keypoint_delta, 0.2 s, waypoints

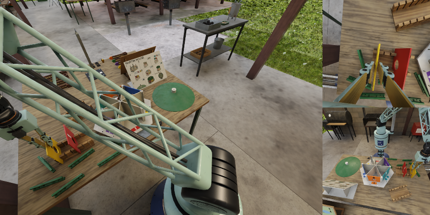R -685 694 332, 0 100 0, 80 0 60, 18. Base. Camera 848, 0 74 67, 100 0 0

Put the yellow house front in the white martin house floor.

R500500500514501511486501489 B500500500
